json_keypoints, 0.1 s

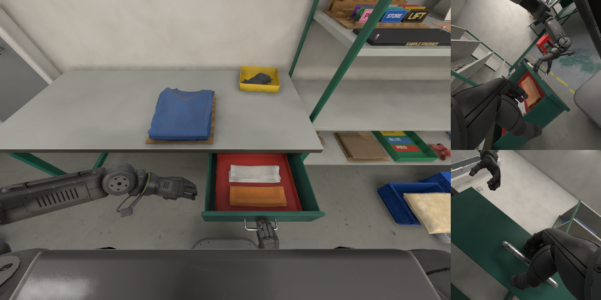R 217 -125 47, 88 15 -46, 45 8 89, 54, tips 12 5 104, 17 73 105, 3 71 104, -10 71 101, -23 73 92. L 287 141 175, 7 -19 -98, 1 98 -19, 55, tips 12 -6 105, 17 -73 105, 3 -74 105, -11 -73 102, -23 -75 92. Base. Head 0 54. Camera 120 0 685, 58 0 -81, 0 -100 0
{"right": {"points": [112.2, -143.0, 101.9, 200.6, -128.4, 13.9, 234.1, -122.4, 79.8], "thumb": [12.5, 5.2, 104.5], "index": [17.4, 72.7, 105.1], "middle": [3.4, 71.1, 104.3], "ring": [-10.1, 71.1, 101.4], "little": [-22.8, 72.7, 92.4]}, "left": {"points": [277.8, 164.5, 292.4, 287.1, 178.1, 167.8, 286.4, 104.7, 182.2], "thumb": [12.4, -5.9, 104.7], "index": [17.3, -73.0, 105.2], "middle": [3.1, -73.5, 105.2], "ring": [-10.8, -73.4, 102.2], "little": [-23.1, -75.1, 91.7]}, "base": [0.0, 0.0, 0.000], "head": [-0.002, 0.951]}

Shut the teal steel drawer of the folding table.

{"right": {"points": [143.5, -143.1, 101.5, 230.5, -128.2, 11.8, 265.4, -121.9, 78.6], "thumb": [12.6, 4.9, 104.6], "index": [17.5, 72.9, 105.0], "middle": [3.4, 74.7, 105.3], "ring": [-10.6, 75.6, 102.4], "little": [-24.0, 74.8, 91.8]}, "left": {"points": [279.1, 164.6, 292.1, 288.1, 178.3, 167.4, 287.4, 104.5, 181.9], "thumb": [12.5, -5.3, 104.8], "index": [17.4, -72.8, 105.3], "middle": [3.3, -74.1, 104.7], "ring": [-10.5, -73.7, 102.4], "little": [-23.4, -74.8, 91.7]}, "base": [0.1, 0.0, 0.000]}
